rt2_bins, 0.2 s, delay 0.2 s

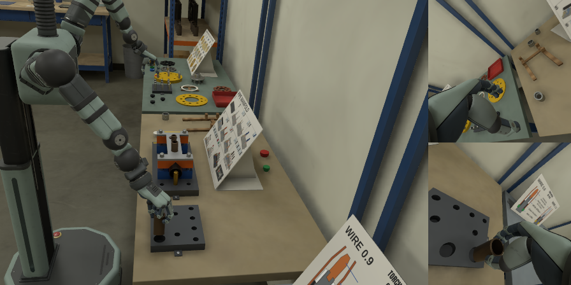R 430 -522 108, 0 0 -100, 86 -51 0, 28, tips 12 18 104, 20 59 106, 6 58 105, -9 36 47. L 409 428 253, 0 0 -100, -91 -41 0, 62, tips 13 -2 105, 20 -77 106, 6 -77 105, -8 -34 55. Base. Camera 398 -1370 808, 18 87 -46, 98 -16 8

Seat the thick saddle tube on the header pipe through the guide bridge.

0 128 129 133 128 128 128 216 128 128 128 128 128 128 128 128 128 128 128 128 128 128 128 128 128 128 59 128 128 128 128 128 128 128 128 128 128 128 128 128 128 128
